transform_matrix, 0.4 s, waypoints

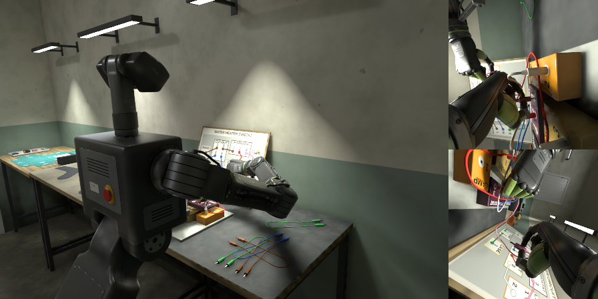R 599 118 163, 71 55 -44, -57 81 11, 1, tips 19 34 106, 20 55 108, 7 45 63, -10 43 56, -22 42 51. L 473 181 69, 56 54 -62, -75 65 -11, 1, tips 17 -34 106, 19 -56 108, 6 -45 63, -10 -43 56, -22 -42 51. Base. Camera -388 -733 564, 72 66 -21, 67 -74 -4
right matrix: -0.414 -0.572 0.709 0.599 -0.174 0.814 0.555 0.118 -0.894 0.106 -0.436 0.163; gripper: 0.001; thumb: 0.019 0.034 0.106; index: 0.020 0.055 0.108; middle: 0.007 0.045 0.063; ring: -0.010 0.043 0.056; little: -0.022 0.042 0.051
left matrix: -0.342 -0.753 0.562 0.473 -0.533 0.648 0.544 0.181 -0.774 -0.114 -0.623 0.069; gripper: 0.001; thumb: 0.017 -0.034 0.106; index: 0.019 -0.056 0.108; middle: 0.006 -0.045 0.063; ring: -0.010 -0.043 0.056; little: -0.022 -0.042 0.051
base: 0.000 0.000 0.000

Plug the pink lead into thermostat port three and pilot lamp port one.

right matrix: -0.413 -0.572 0.709 0.599 -0.175 0.814 0.554 0.118 -0.894 0.105 -0.436 0.163; gripper: 0.000; thumb: 0.020 0.042 0.102; index: 0.021 0.047 0.103; ring: -0.010 0.042 0.056
left matrix: -0.343 -0.753 0.562 0.474 -0.534 0.648 0.543 0.182 -0.773 -0.114 -0.624 0.064; gripper: 0.000; thumb: 0.020 -0.052 0.096; index: 0.023 -0.039 0.097; ring: -0.011 -0.042 0.056; little: -0.021 -0.041 0.051
